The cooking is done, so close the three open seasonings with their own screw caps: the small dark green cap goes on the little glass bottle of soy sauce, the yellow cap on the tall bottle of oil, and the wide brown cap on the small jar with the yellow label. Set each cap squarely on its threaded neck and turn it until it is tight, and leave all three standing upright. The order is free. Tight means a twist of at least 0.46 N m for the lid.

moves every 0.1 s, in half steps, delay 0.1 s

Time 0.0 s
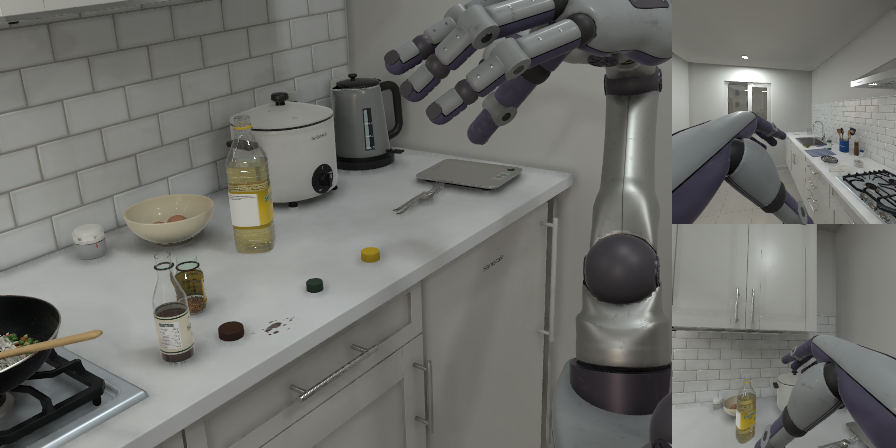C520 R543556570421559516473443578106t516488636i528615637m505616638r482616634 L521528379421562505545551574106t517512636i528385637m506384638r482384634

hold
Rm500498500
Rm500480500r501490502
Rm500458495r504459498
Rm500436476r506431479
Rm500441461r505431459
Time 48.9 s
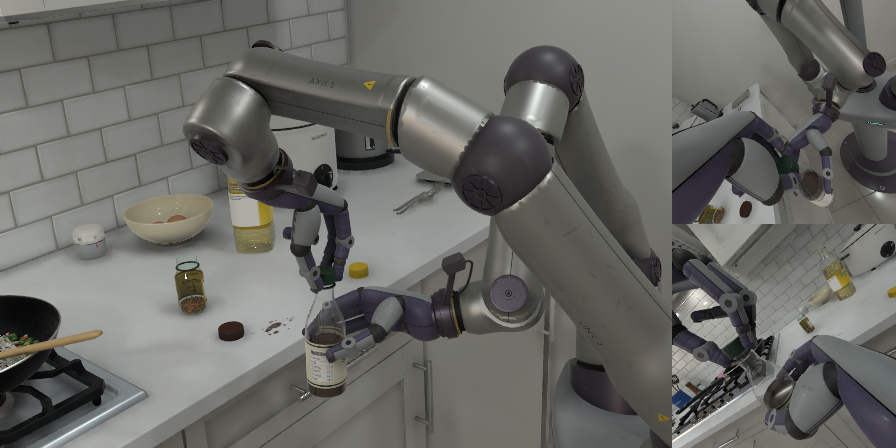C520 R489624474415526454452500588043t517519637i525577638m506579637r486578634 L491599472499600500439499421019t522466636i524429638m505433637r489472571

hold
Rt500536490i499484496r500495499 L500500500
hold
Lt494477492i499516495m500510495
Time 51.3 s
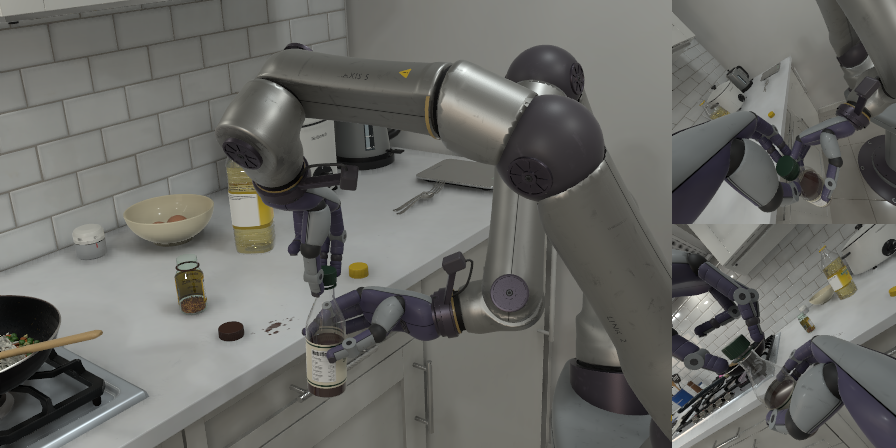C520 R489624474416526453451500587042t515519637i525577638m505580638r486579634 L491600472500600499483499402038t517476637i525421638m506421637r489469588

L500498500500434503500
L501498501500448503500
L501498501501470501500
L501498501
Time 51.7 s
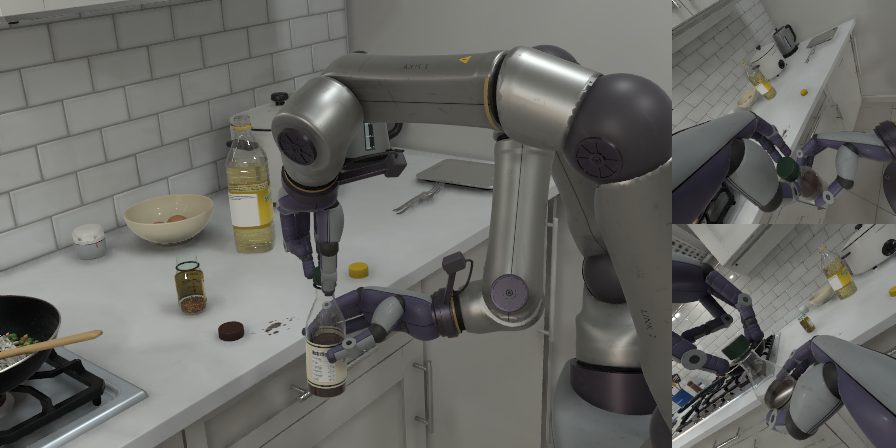C520 R489623474416526453451500587042t515519637i525577638m506580638r486579634 L491600472499600499527499404038t517476637i525421638m505421637r489469588

hold
hold
Rt504535490i499483495r499495499 L504500501
L507500504
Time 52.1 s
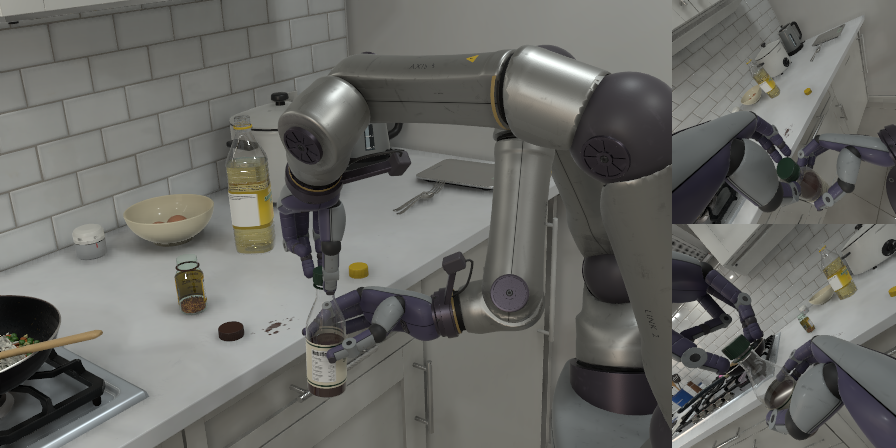C520 R489623474416526453451500587042t515519637i525577638m506580638r486579634 L491599472499600500529500404038t517476637i525421638m505421637r489469588

hold
hold
hold
Lt500496500i499506500m500504500
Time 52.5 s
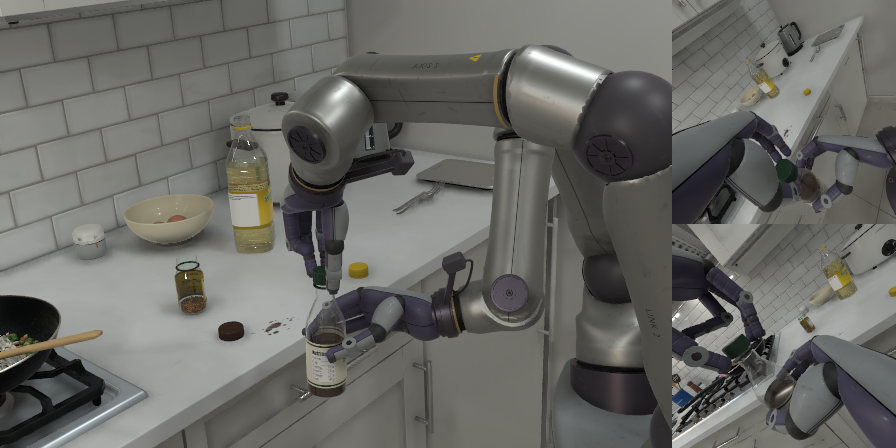C520 R489623474416526453451500587042t516519637i525577638m506579638r486579634 L492600473499600500529500404038t517476637i525421638m505421637r489469588

hold
Lt500496500i499506499m500504500
Lt499497500i499506499m500504500
Lt499497500i500505500m500504500
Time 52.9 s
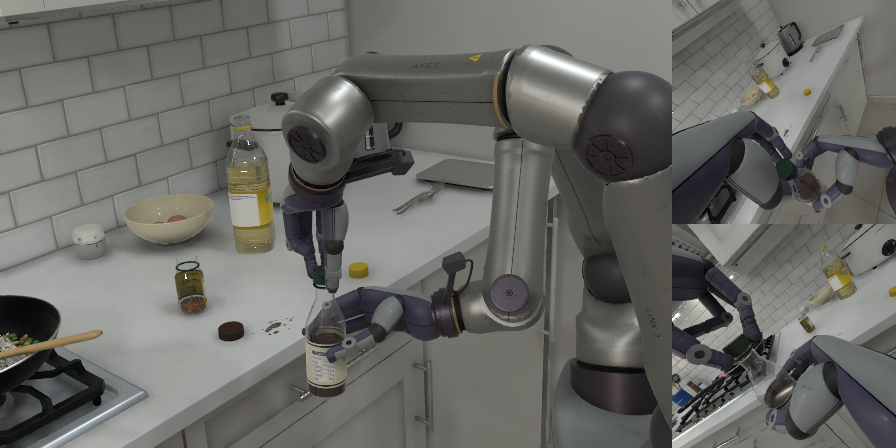C520 R489623474416526453451500587042t516519637i525577638m506580638r486579634 L492599473499600500529500404029t517472637i524427638m505425637r489469588

Lt500501500m500504500
Lt500502500i500503500m500504500
Li500499500m500504500
Lm500504500
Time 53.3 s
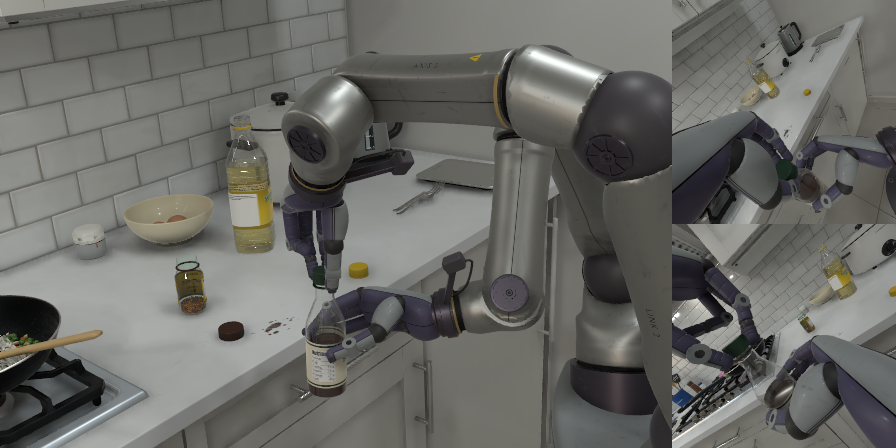C520 R489624474416526453451500587042t516519637i525577638m506579638r486579634 L492599473499600500529500404026t516473637i524432638m505430638r489469588

Lt500493499i500503499m500502499
Lt502481495i499510497m500507496r500501496
Lt502475493i499513496m500510495r500502495
Lm500511495r500501495
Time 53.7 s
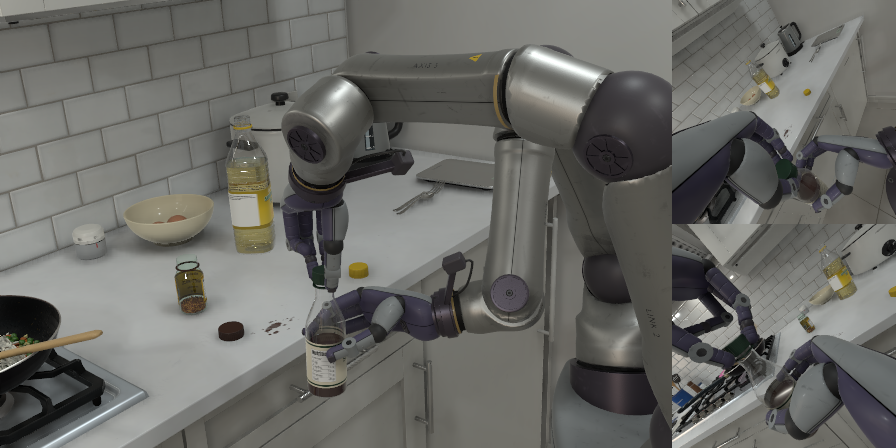C520 R489623474416526453451500587042t516519637i525577638m505579638r486579634 L492599473499600500529500404022t517470636i524433637m505431637r489470586

Lm500512495r500501495
Li499511497r500501495
Lr500501495
Lr500501495
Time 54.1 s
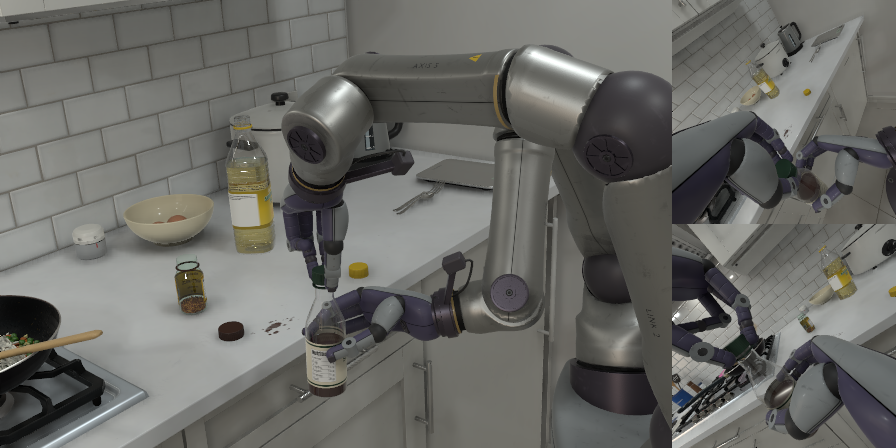C520 R489623474416526453451500587042t516519637i525577638m506579638r486579634 L492599473499600500529500404021t517470636i524434637m506432637r489471579

L500500500500506500500r500501495
L501500499500520500500r500501495
L501502499500528500500i499511496m500511495r500500495
Rt504535490i499483495r499496499 L500502500500528500500
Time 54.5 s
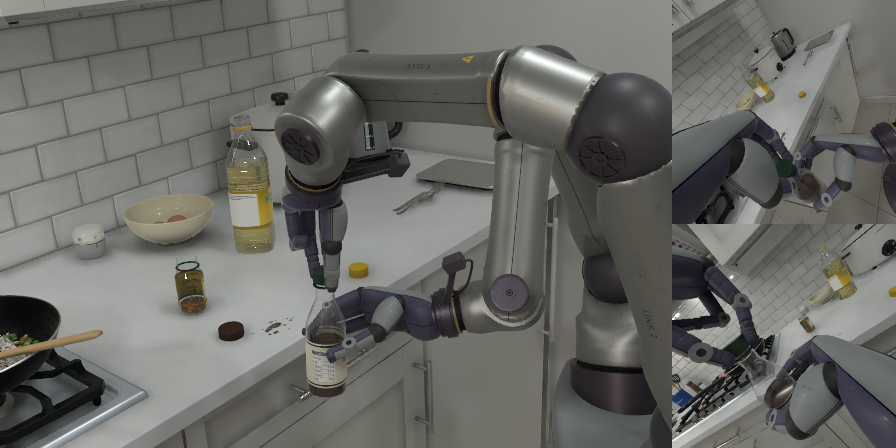C520 R489623474416526453451500587042t516519637i525577638m505579638r486579634 L492599473499600500519500402020t519470636i524433638m506432637r489473573

Ri499483495r499496499 L499500499500526500500t499475492i499513495m500512495
Rr499496499 L500500500500524500500t497472490i499515494m500513494
Rr499496499 L501500499499520499500t497469488i499517493m500514493
Ri499483496r499496500 L501502499499516499500t496469488
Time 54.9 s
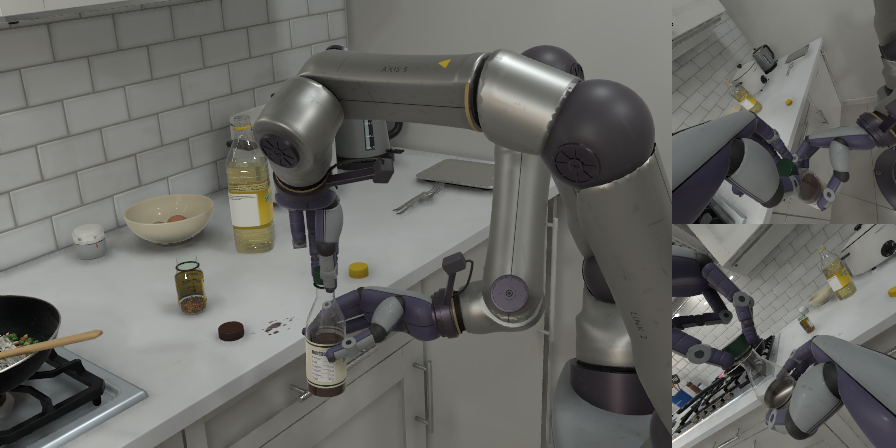C520 R489623474416526453451500587042t517519637i525577638m505579638r486579634 L492599473498600500501500400020t521469636i524433638m505433637r489472571

Ri499483496r499496500 L499500499500512500500
Ri499483496r499496499 L500500500t495470489
Rr499495499
hold
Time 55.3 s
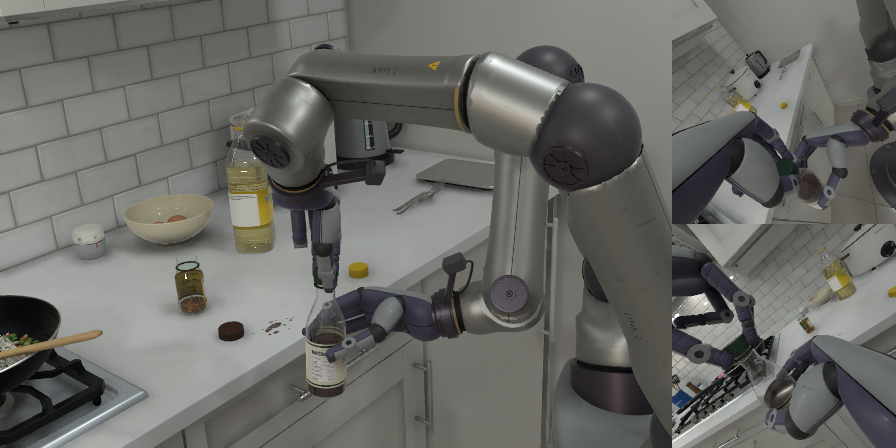C520 R489624474415526453452500588042t517519637i525577638m506579638r486579634 L492600472499600500495500400020t522469636i524432638m505433637r489472571

Lt493470489
L500500500500504500500
L500500500500510500500
L500500500500514500500
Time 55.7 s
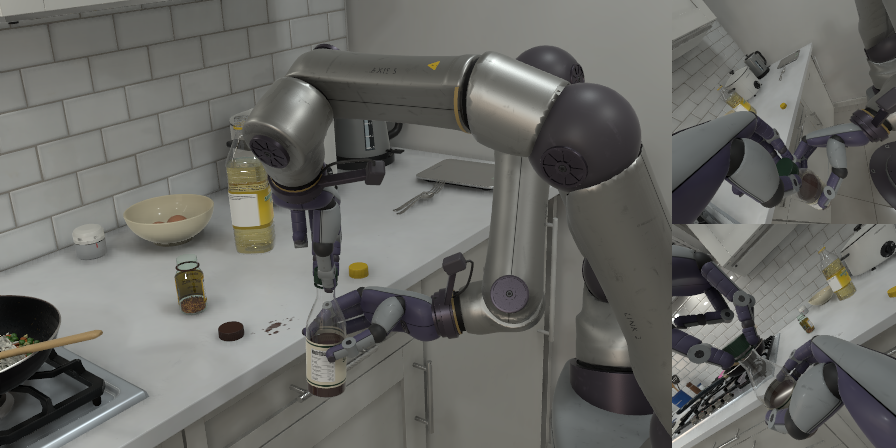C520 R489623474415526453452500588042t517519637i525577638m505579638r486579634 L492599472499600500494500400020t521469636i524432638m505433637r489472571

L501502499500516500500t492470489i499519493m500513494
L501500499500512500500
Lt490471489
L500500500500504500500
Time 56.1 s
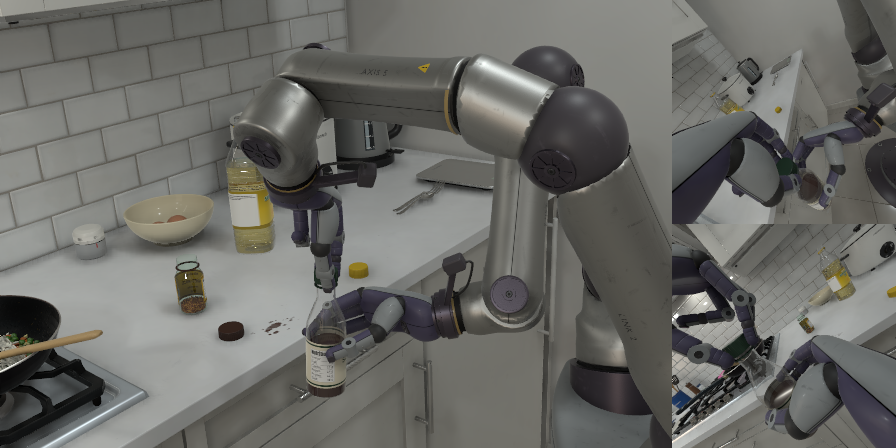C520 R489624474415526454452499588042t517519637i525577638m506579638r486579634 L492599472499600500486500401019t522468636i524432638m505433637r489472571

hold
Lt489471488
L500502500500504500500
L500502500500508500500
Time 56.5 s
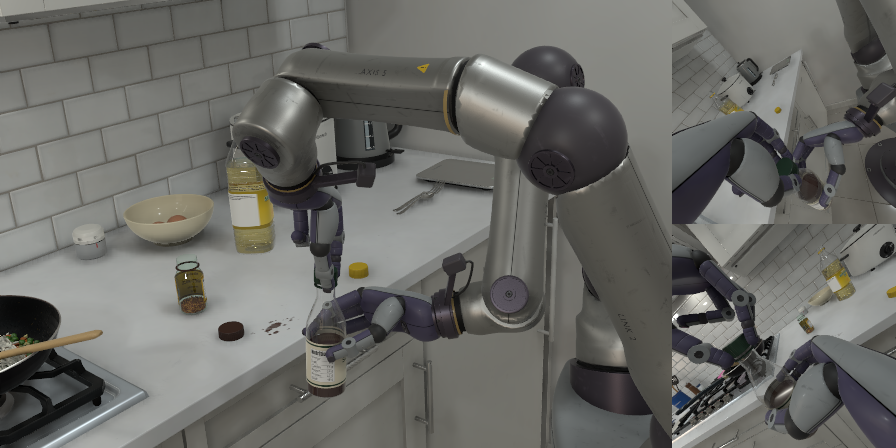C520 R489624474415526454452499588042t517519637i525577638m506579638r486579634 L492599472499600500485500401019t522468636i524432638m506433637r489472571

L501500499499512499500t488471488
L501500499499512499500
L500500500500510500500
Lt486471488
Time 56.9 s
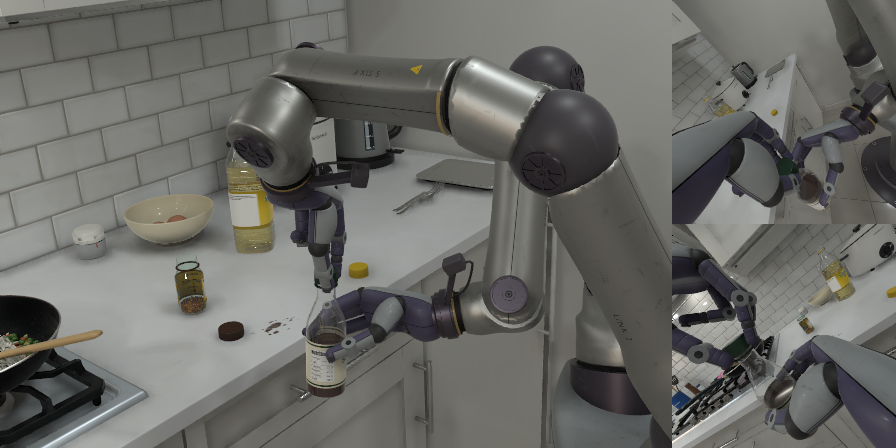C520 R489624474415526454452499588042t517519637i525577638m506579637r486579634 L492599472499600499480499402019t522468636i524432638m505433637r489472571

hold
L501502499
hold
hold
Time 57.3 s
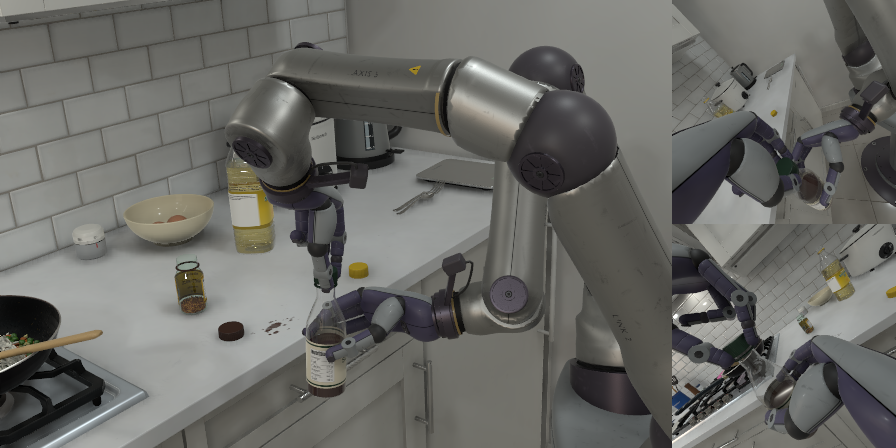C520 R489624474415526454452499588042t517519637i525577638m505579637r486578634 L492599472499600500479499402019t522468636i524432638m506433637r489472571

Lt495486496i499510497m500507497
Lt501500500i500501500m500501500
Rt502535490i499483495r499496499 Lt500501500i500499500m500499500
Lt497502500i500499500m500498500
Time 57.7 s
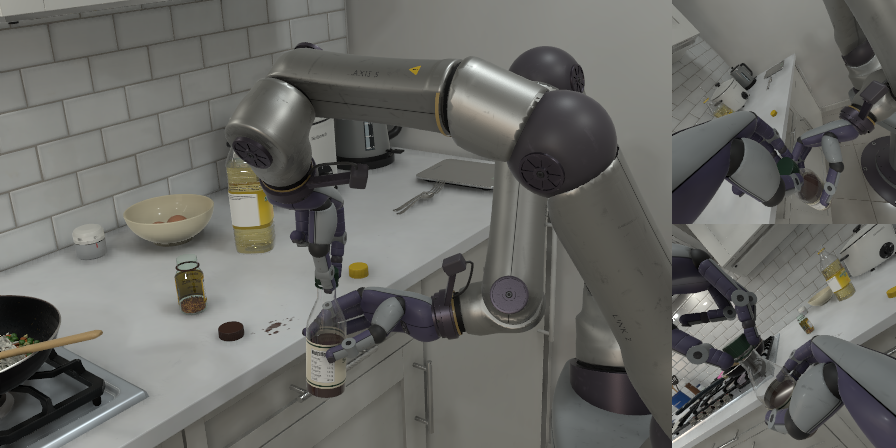C520 R489624474415526454452499588042t516519637i525577638m505579637r486579634 L492600472499600500479499402021t525469636i524430638m506433637r489472571

Lt497502500i500499500m500497500
L500500500t498502500i500498500m500496500
Lt496508500i501491499m500489500r500500507
Lt495507500i501490499m500488500r500499510
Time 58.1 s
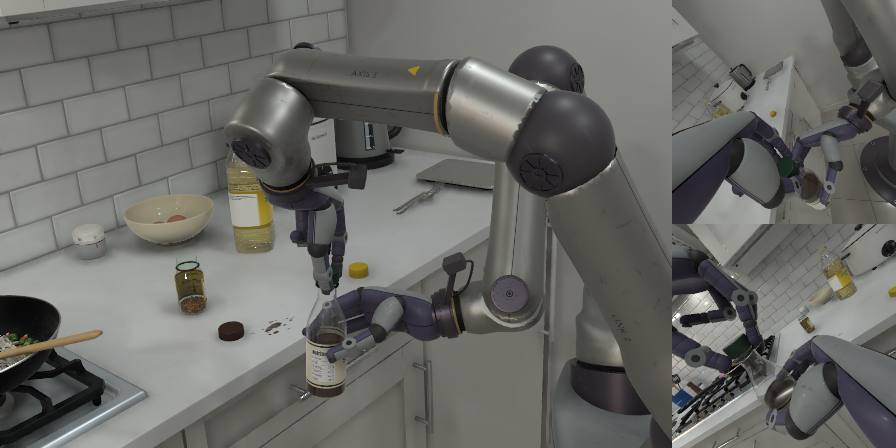C520 R489623474416526453451500587042t516519637i525577638m506579638r486579634 L492600472499600500478499403027t522472636i524427639m505429637r489472571

Lt496504500i501494499m500493500r500499512
Ri499483496r499495499 Lt497500500i500499500m500498501r500498510
Ri499483496r499495499 Lr500498507
Ri499483496r499495499 Lr500498504
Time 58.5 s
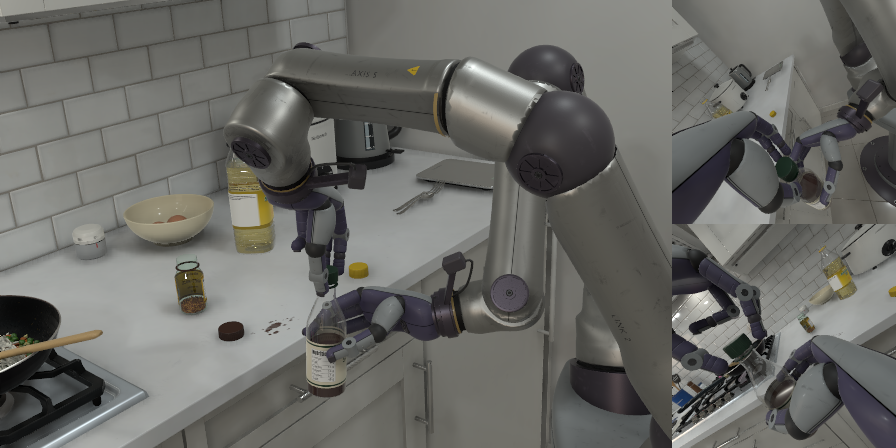C520 R489623474416526453451500587042t516519637i525577638m505579638r486579634 L492600472499600500477499403041t518477636i525420638m506420638r489471585

Ri499483495r499495499 Lr500499502
Ri499483495r499496499
Ri499483495r499496499 Lr500500501
R490500508i499483495r499496499 L500494500
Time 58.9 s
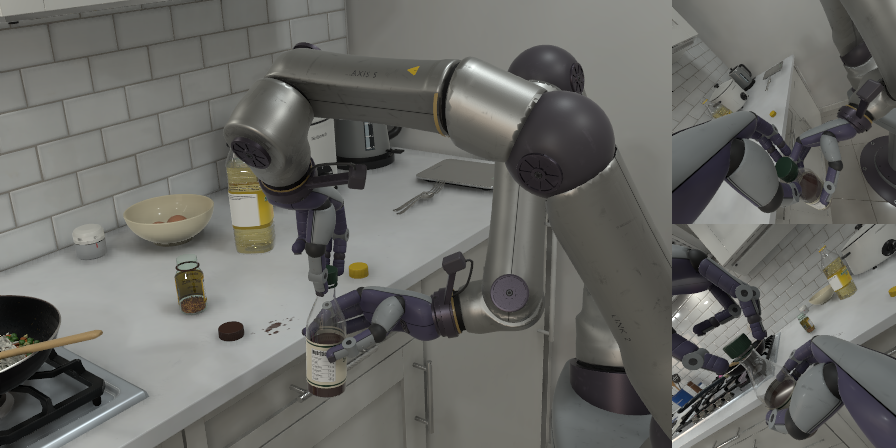C520 R489623474416526453451500587042t516519637i525577638m506579638r486579634 L492600472499600500477499403040t517477637i525420638m506420638r489469587

R473498518i499483495r499496499 L500482500
R452498532500498500500i499483495r499496499 L503470497500496500500
R437498543501498499500i499483495r499496499 L508462488500490500500
R426498552501498499500i499483495r499496499 L510460480500482500500
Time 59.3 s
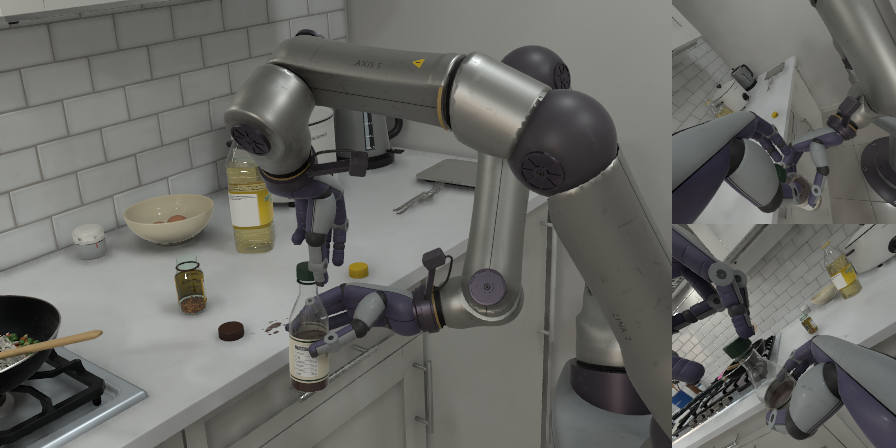C520 R483623477416526452450500587042t516519637i525577638m505579638r486579634 L492596472499600500479499402040t517477636i525420638m505420638r489469588

R423496555501496499500i499483495r499496499 L514468472500474500500
R422496556503496497500i499483495r499496500 L514478472500468500500
R423496555r499496500 L512484478500468500500
R423496555501498499500r499496499 L509488484500468500500
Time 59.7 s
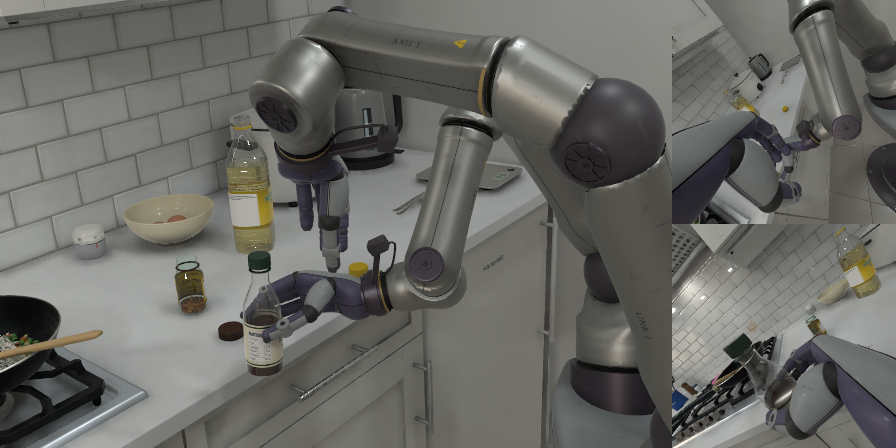C520 R465623490418528450448499585042t516519637i525577638m506579638r486579634 L495589466499600500500500400040t517477636i525420638m506420638r489469588

R425498553501498499500i499483496r499494499 L506490487500468500500
R425496553501498499500i499483496r499494499 L506490487500468500500
R422498553501498499500i499483496r499495499 L506490487500468500500
R422496553501498499500i499483495r499495499 L508490488499472501500
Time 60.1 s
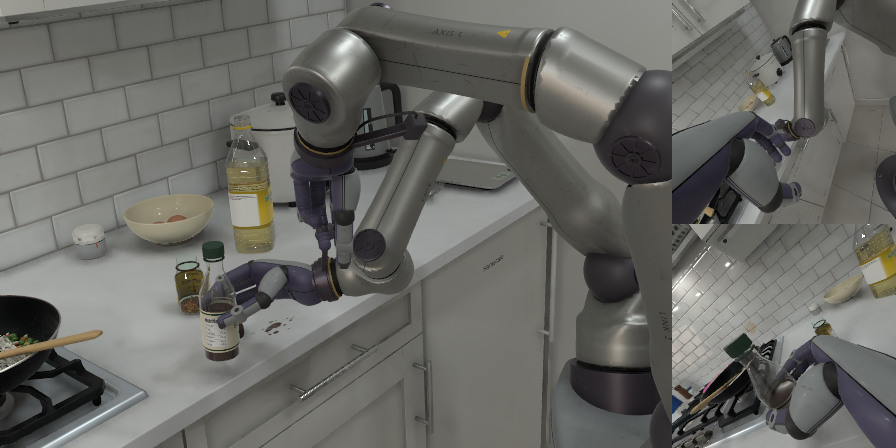C520 R448623501419530449446499584042t516520637i525577638m506580638r486579634 L497587463499600499524500403040t517477636i525420638m505420638r489469588

R421496555503498497500i499482495r499495499 L505494491499478501500
R434504546i499482495r499495499 L504496496500488500500
R449518535501498499500i499483495r499495499
R470530521i499483495r499495499
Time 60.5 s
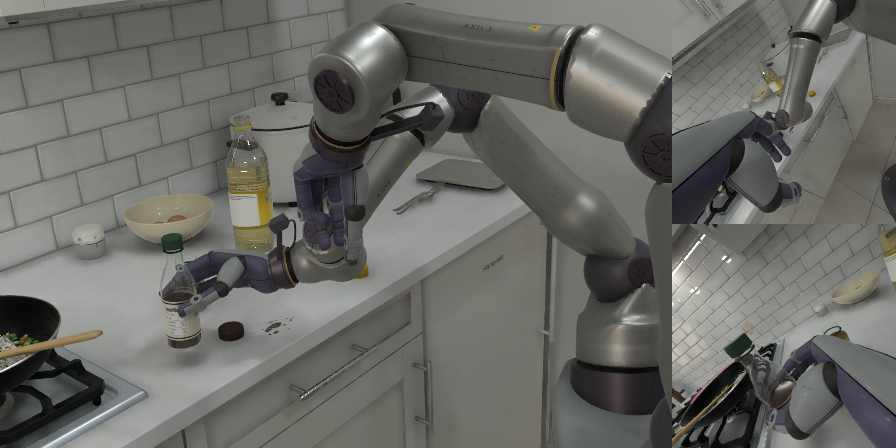C520 R433624512421532448445499584042t516519637i525577638m505580638r486579634 L498586462499600499537500407040t517477636i525420638m506420638r489469588

R488532511i499483495r499495499 L500500500500500500500
R497526500i499483495r499495499
R500516500i499483495r499495499
R500508500i499483495r499495499
